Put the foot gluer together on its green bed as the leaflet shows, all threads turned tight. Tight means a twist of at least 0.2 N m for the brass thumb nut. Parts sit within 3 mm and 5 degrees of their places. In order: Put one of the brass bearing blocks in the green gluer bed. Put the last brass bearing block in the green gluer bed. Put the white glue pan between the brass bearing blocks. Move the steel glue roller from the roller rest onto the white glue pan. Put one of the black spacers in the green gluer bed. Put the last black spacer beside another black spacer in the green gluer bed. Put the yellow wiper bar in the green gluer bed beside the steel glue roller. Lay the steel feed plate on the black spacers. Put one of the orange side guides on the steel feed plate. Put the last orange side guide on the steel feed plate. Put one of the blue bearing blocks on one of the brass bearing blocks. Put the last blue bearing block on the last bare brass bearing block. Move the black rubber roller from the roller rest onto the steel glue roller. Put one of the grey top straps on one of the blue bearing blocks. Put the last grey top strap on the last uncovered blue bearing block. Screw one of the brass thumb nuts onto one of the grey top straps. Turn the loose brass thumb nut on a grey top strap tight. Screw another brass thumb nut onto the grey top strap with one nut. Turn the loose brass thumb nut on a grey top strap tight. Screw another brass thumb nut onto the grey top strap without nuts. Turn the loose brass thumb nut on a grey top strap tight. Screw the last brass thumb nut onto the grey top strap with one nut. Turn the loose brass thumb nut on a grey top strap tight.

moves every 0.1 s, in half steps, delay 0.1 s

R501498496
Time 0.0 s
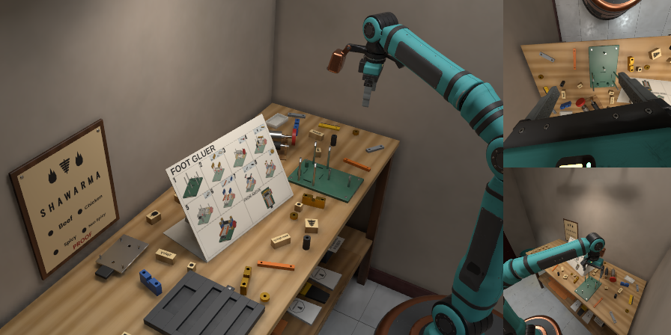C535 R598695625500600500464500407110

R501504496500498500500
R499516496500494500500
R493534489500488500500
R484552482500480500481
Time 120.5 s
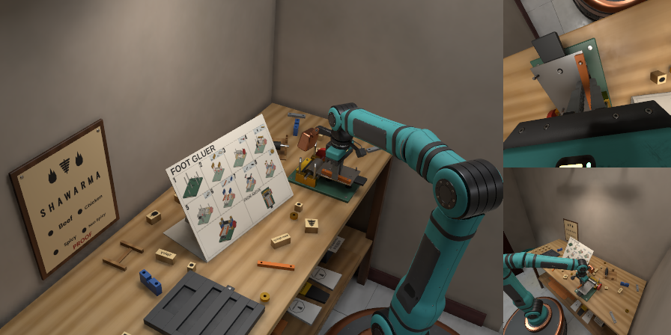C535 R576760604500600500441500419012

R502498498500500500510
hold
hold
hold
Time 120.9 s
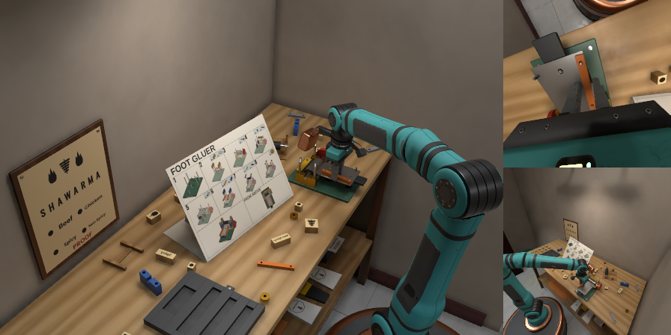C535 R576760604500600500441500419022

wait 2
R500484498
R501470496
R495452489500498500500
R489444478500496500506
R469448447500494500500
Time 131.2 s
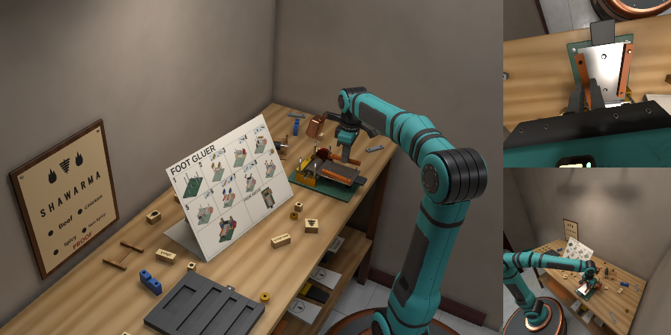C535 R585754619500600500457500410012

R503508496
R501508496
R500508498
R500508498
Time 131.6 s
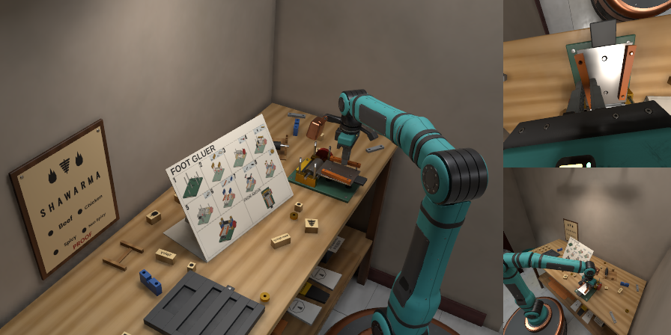C535 R585756619500600500457500410012

R500510498
R500510498
R501510496
R501510496
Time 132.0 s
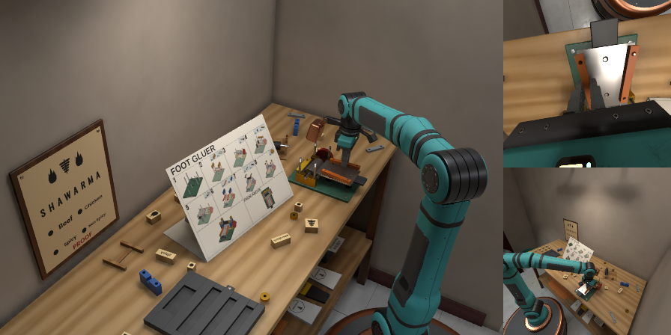C535 R585758619500600500457500410012

R501510496
R500506498
hold
hold
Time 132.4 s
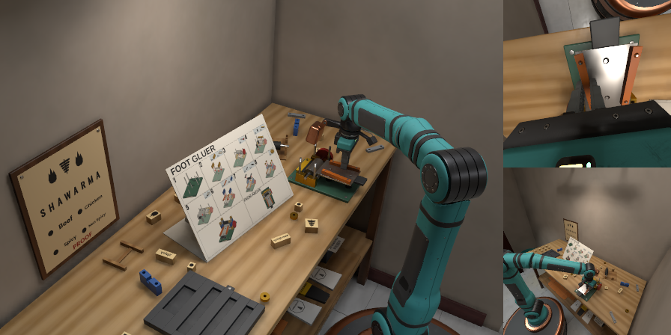C535 R585760619500600500457500410012

R500500498500500500510
hold
hold
hold
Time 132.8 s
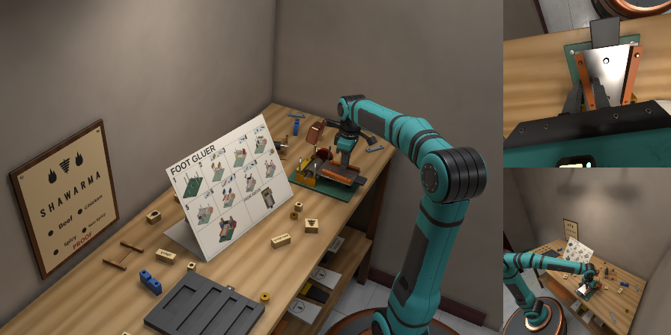C535 R585760619500600500457500410022

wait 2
R500486498
R500472498
R500452502
R497438510500498500540
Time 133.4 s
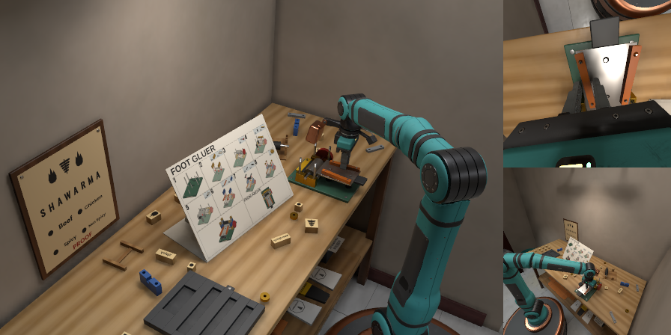C535 R585758619500600500457500410022

R485432532500496500540
R474436559500494500540
R461450591500492500540
R454468615500490500526
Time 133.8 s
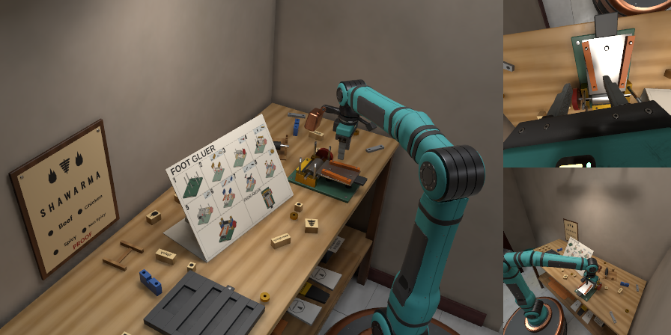C535 R582747625500600500459500409065

R448484628500488500500
R445496634500486500500
R443504635500486500500
R443510635500486500500
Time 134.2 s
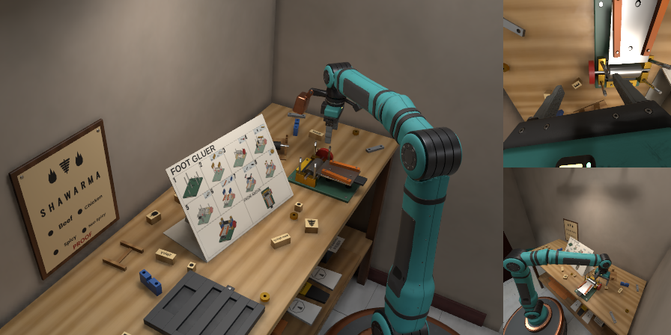C535 R573744647500600500465500406091

R443514633502486500500
R445516634502486500500
R445520632502486500500
R446526630500488500500
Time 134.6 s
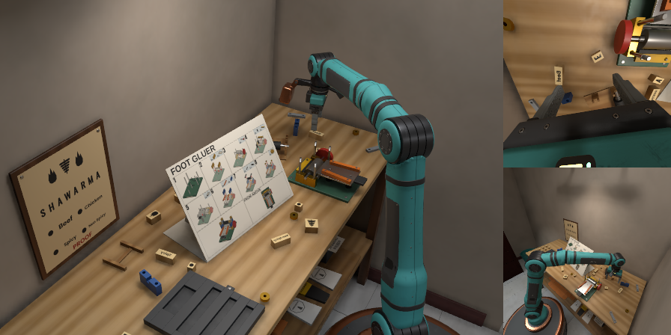C535 R563746672500600500474500404091

R449532620500490500500
R455536605502492500500
R467536578502492500500
R478536554
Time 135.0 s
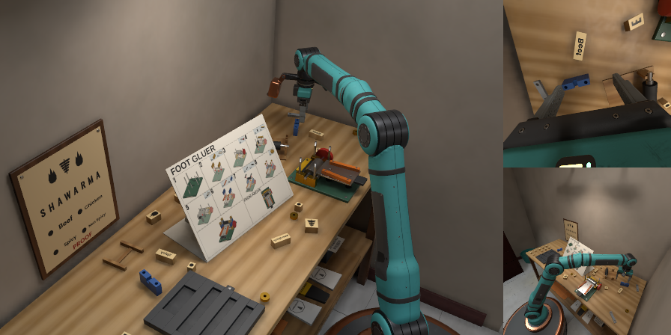C535 R553752694501600499480499402091

R488532531
R494526515
R497514504
hold
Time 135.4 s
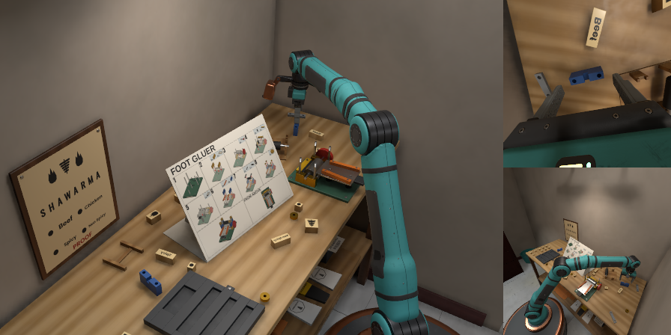C535 R550758702501600500483500402091

R500500498
hold
R500498498500498500500
hold
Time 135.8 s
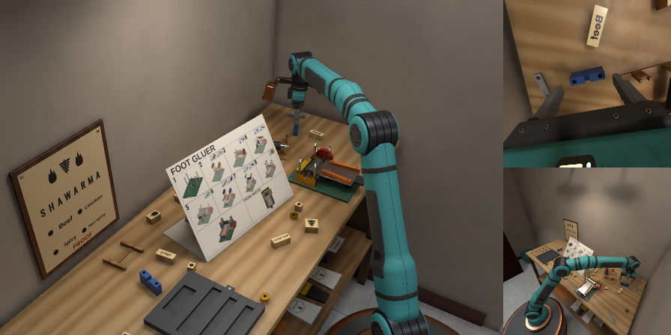C535 R550760702501600500483500402091

hold
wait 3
R500508498
R498522498500500502500
R498536498
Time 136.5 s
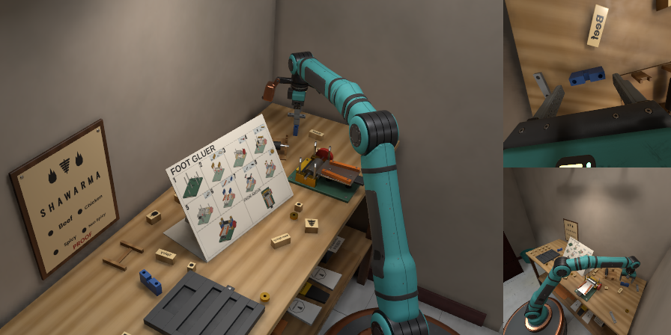C535 R550760702501600500483500401091

R498540498
R500536498
R500526498
R500512498502500500500
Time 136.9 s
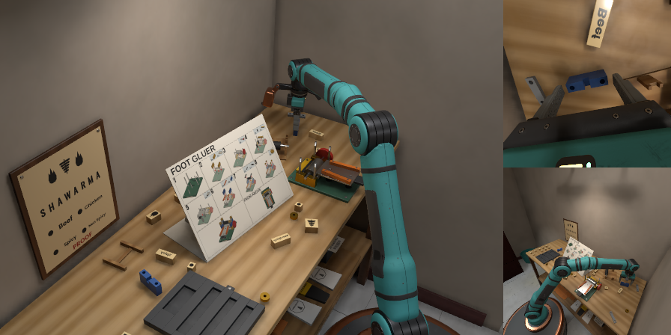C535 R549767702500600499483499401091

R501504496
R501498496
hold
hold
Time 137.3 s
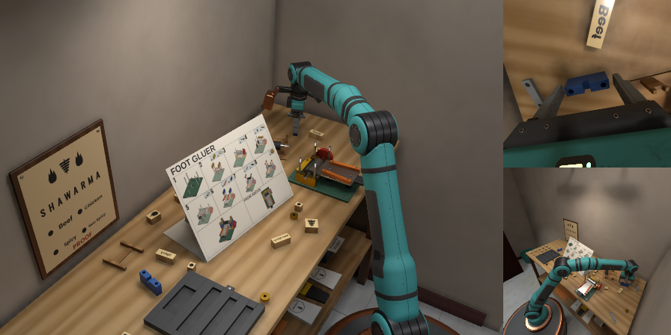C535 R549770702500600500483500401091

R500496498500500500473
hold
hold
hold
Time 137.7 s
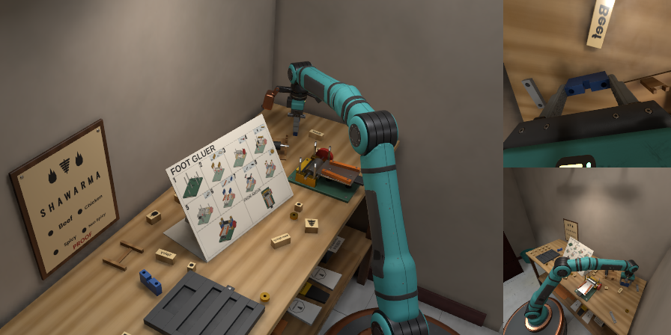C535 R549769702500600500483500401076

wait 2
R502484498
R502468498
R503446496
R501430490500498500500
R504422468500490500500
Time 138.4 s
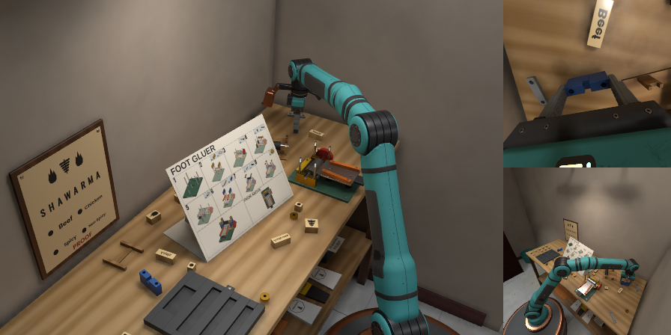C535 R550765702500600500483500401076

R508420441500480500500
R517424403500468500500
R524430374500458500500
R528440356500450500500
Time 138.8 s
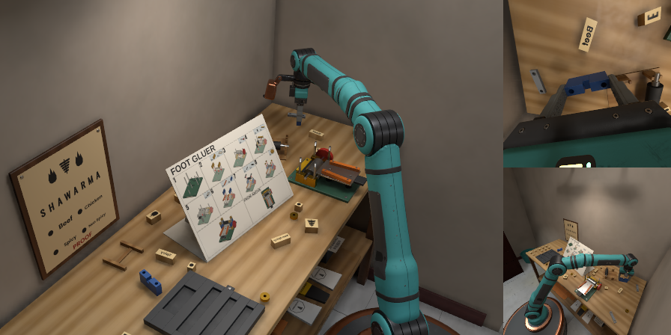C535 R551752693500600500494500400076

R527448350500444500500
R523456348500440500500
R520460345498438500500
R514462344498436500500
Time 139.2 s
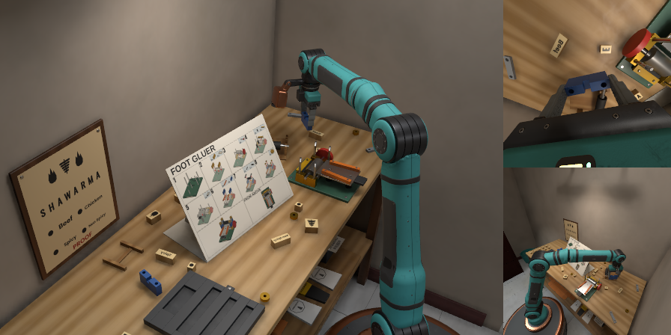C535 R556742667500600501528501404076

R508464344498436500500
R498466342498440500500
R486470343498444500500
R476480353498450500500
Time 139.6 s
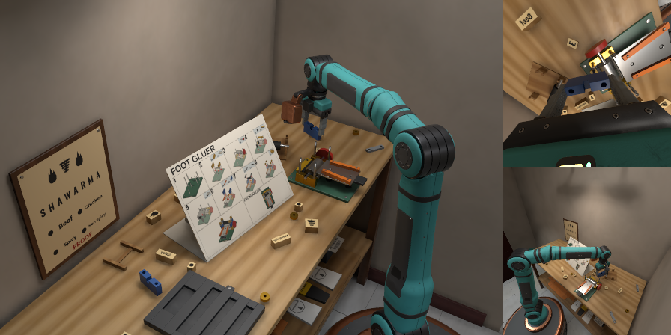C535 R557736640500600501563501422076

R468490366500456500500
R469504393500468500500
R473516419500478500500
R480524453498486500500
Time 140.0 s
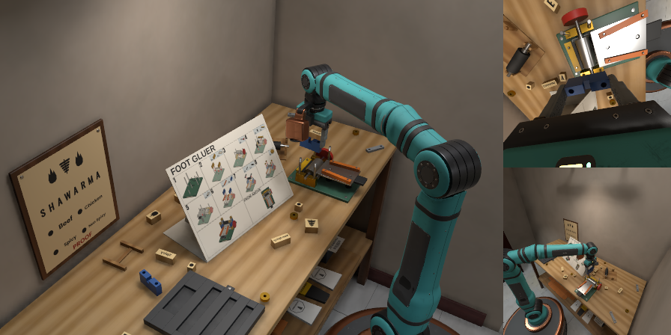C535 R553734615500600501582500443076

R487524474
R495516489498496502500
hold
hold
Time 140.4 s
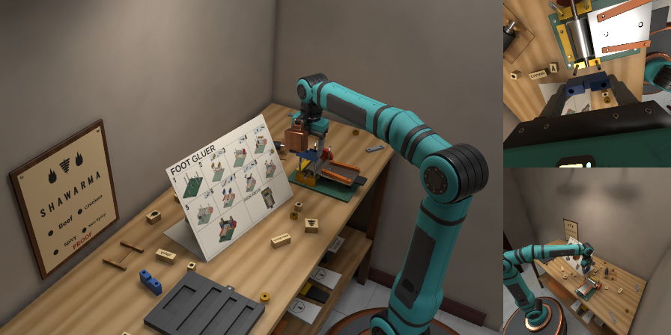C535 R550739609500600500586500448076

hold
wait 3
R502498500
R504500503
R505502505
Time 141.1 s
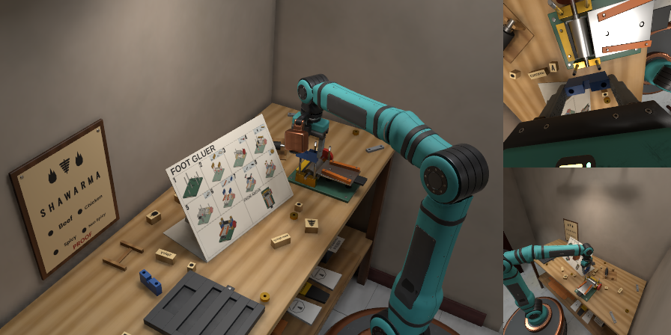C535 R550739609500600500586500449076

R505504505
R507504505
R507504505
R505504505
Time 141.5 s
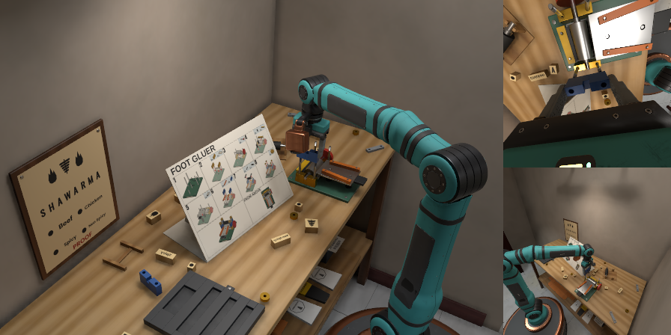C535 R551740611500600500586500449076

R504506503
R502508500
R502510498
R501510496
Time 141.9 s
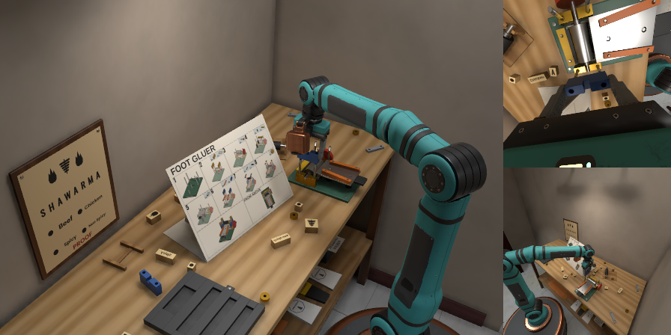C535 R551742611500600500586500449076

R501510496
R500510498
R500510498
R500510498
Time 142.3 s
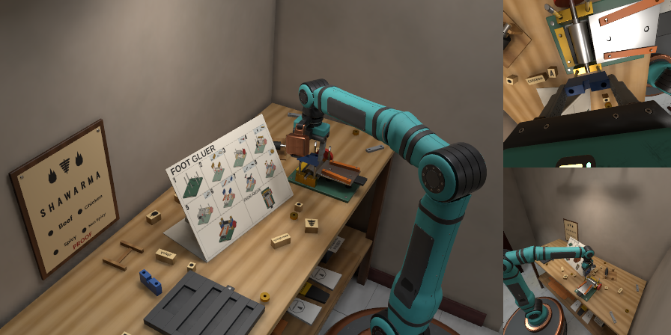C535 R551745611500600500586500449076

R500510498
R500510498
R502510498
R502508498
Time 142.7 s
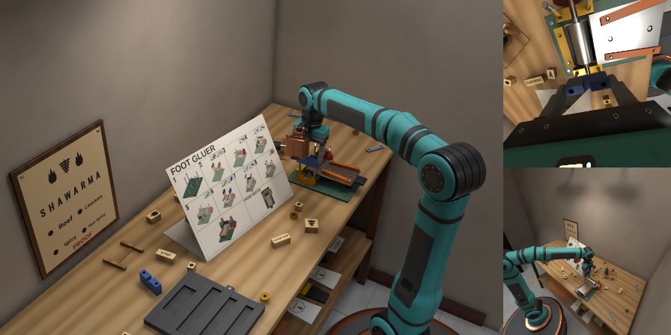C535 R551746611500600500586500449076

R500498498
R500496498
hold
hold
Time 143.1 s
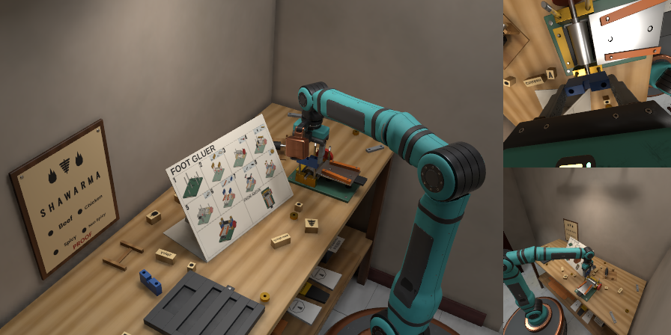C535 R551746611500600500586500449076

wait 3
R502498498
R502500500
hold
R498500500
R498498498
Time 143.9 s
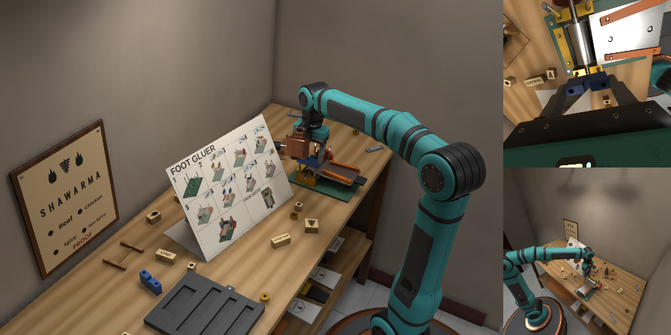C535 R552747612500600499586500449076

hold
R499498496
hold
R501498494
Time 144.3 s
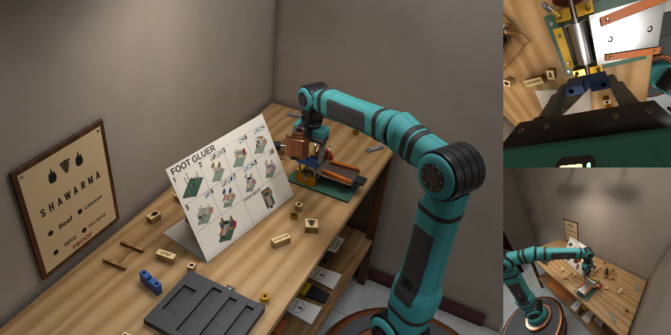C535 R551747611500600500586500449076

hold
R503498496
R502498498500500500500
R502498500
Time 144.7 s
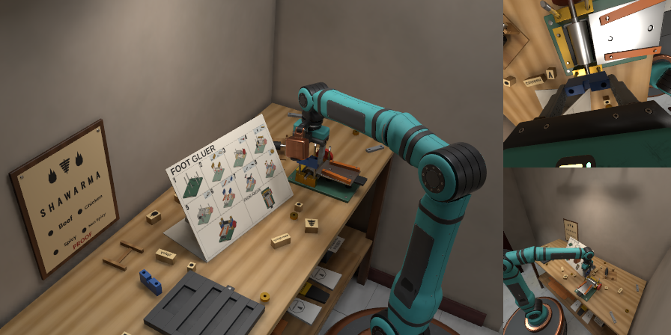C535 R551747611500600500586500449076

hold
hold
R500498498
R498500498
hold
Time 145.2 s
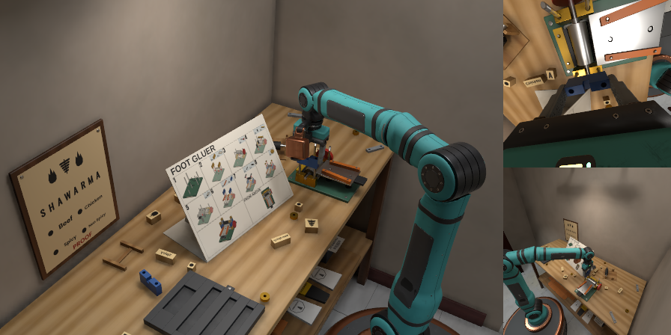C535 R552747611500600500586500449076

R500500498
hold
hold
hold
R500510498
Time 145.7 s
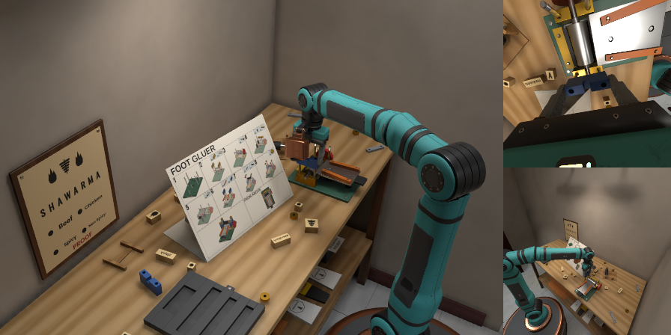C535 R551747611500600500586500449076

R500526498
R500540498
R501544496
R501538496
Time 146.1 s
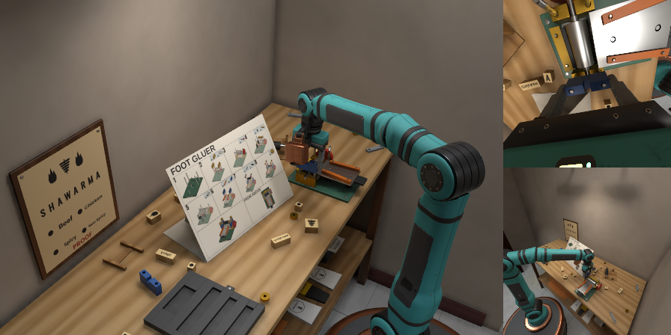C535 R551754611500600500586500449076

R501530496
R500516498
hold
hold
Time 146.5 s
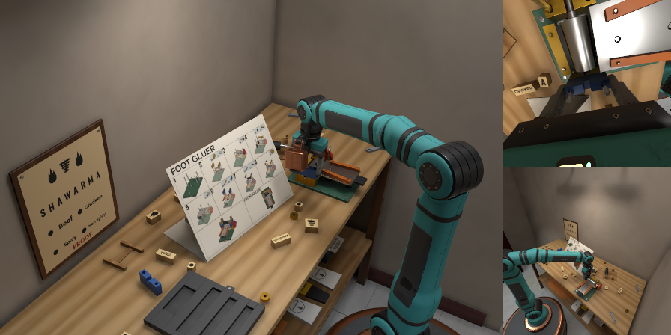C535 R551758611500600500586500449076

R500498498500500500510
hold
hold
hold
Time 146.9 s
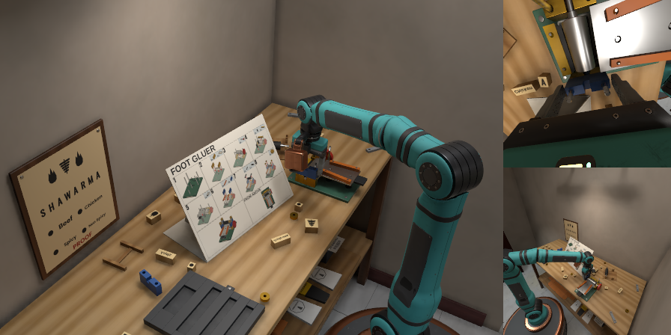C535 R551758611500600500586500449086

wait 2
R500486498
R500470498
R500448498
R499432496
R494428485
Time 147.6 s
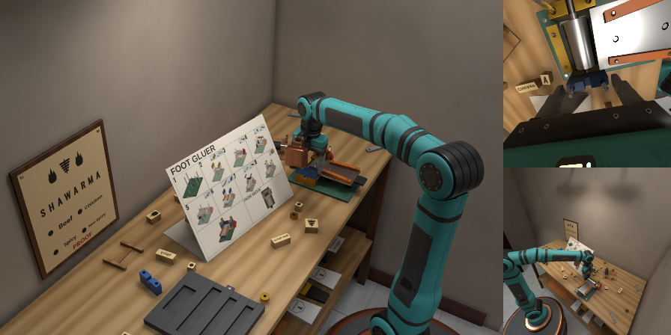C535 R551754611500600500586500449086

R486432470
R472446438500502500500
R456460407500504500505
R442474381500504500500
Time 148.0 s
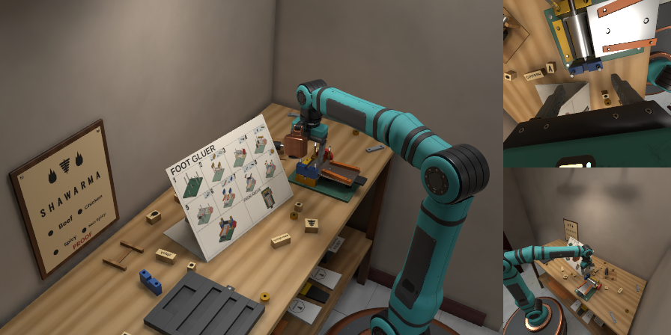C535 R549742607500600500586500448086

R434486368500504500500
R428496363500504500500
R424506362500506502500
R420508366500506502500
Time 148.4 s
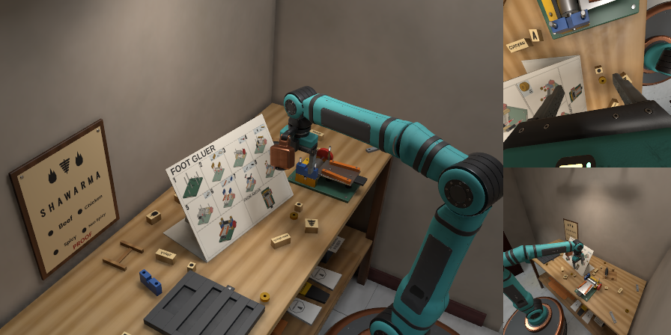C535 R538739584501600501584500446091

R418510367498506502500
R415510371498506502500
R411510372498506502500
R406512376498508502500
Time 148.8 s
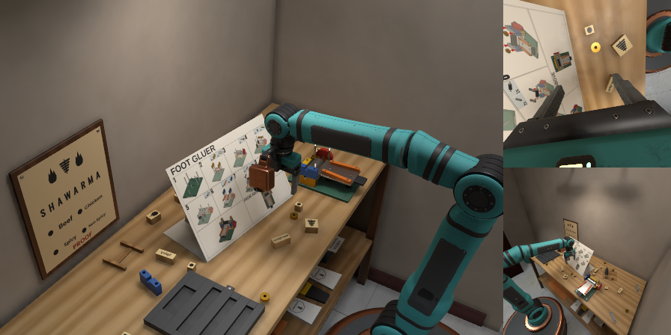C535 R523741561501600501582500443091

R402512377498508502500
R397512381498506502500
R395510384498506502500
R390510390498506502500
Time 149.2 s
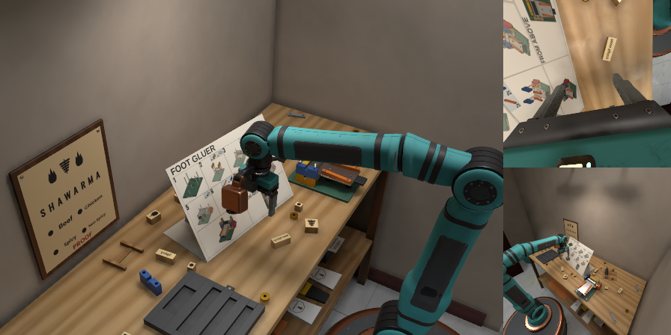C535 R506743539500600501579500439091

R385510395498508502500
R379510400500508502500
R376510406500506502500
R371512411498506502500
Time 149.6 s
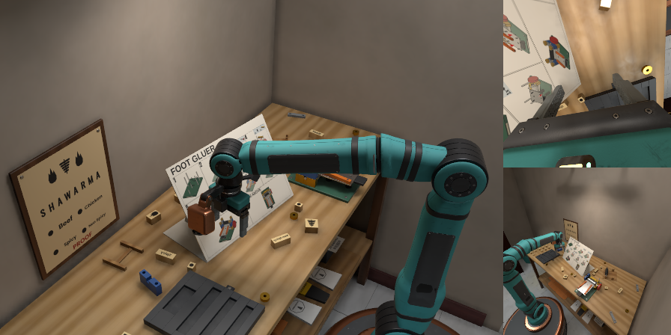C535 R485745520500600501576500435091

R368514419498506502500
R365518427498506502500
R364522433
R371528442500504502500
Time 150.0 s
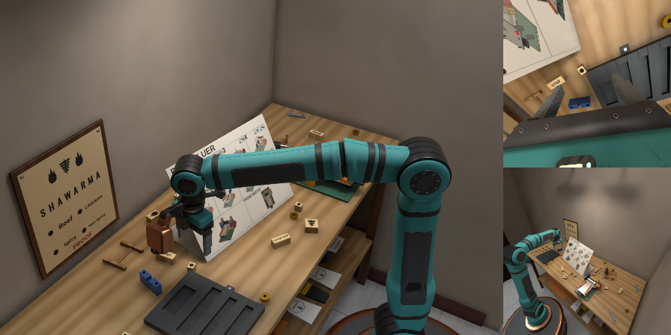C535 R462747504500600500574500432091

R381534453500504502500
R408538467
R434538479
R463534489
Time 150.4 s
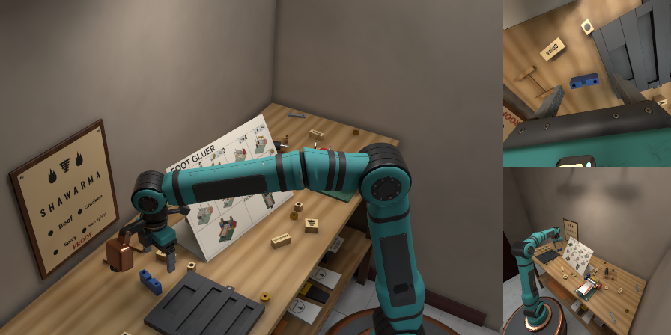C535 R440753495500600501572500431091

R482526496500502500500
R494516497
hold
R502500500
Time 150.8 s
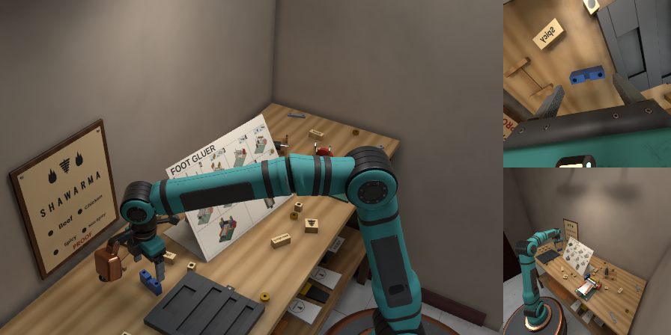C535 R435759493500600501572500430091

hold
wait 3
R502496502
R503496505
hold
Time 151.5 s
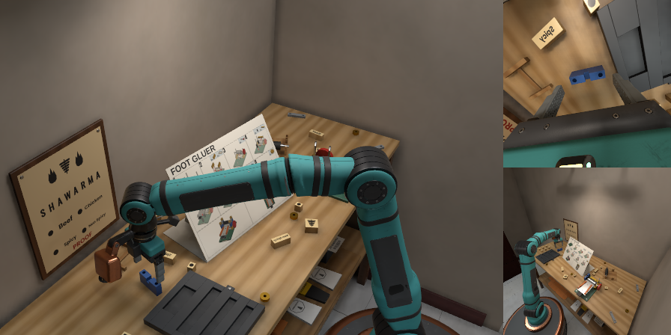C535 R435759493500600501572500430091

hold
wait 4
R502510498
R503524496498500502500
R503540496
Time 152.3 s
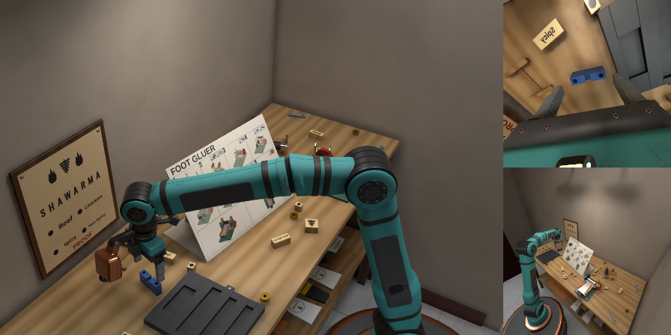C535 R435760494500600501572500430091

R502544498
R502540500
R502528500
R504514501
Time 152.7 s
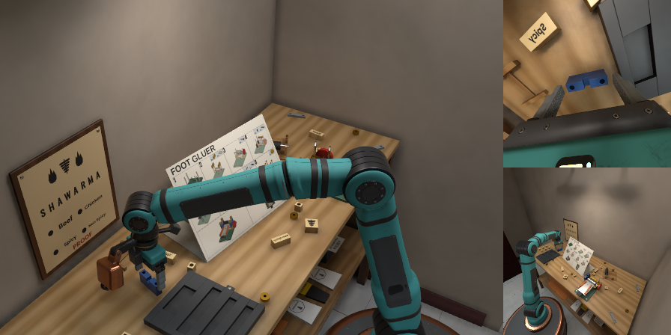C535 R435767493500600500572500430091

hold
hold
hold
R502498500500500500473
